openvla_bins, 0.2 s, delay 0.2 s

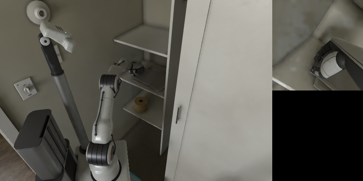R -6 -155 1626, 14 58 81, 51 -74 44, 25, tips 21 44 176, 30 90 178, 6 90 178, -18 91 173, -39 94 155. Camera 1798, -4 -77 -64

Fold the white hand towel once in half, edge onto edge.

122 132 122 128 128 128 50 128 128 128 128 128 128 128 128 128 128 128 128 128 128 128
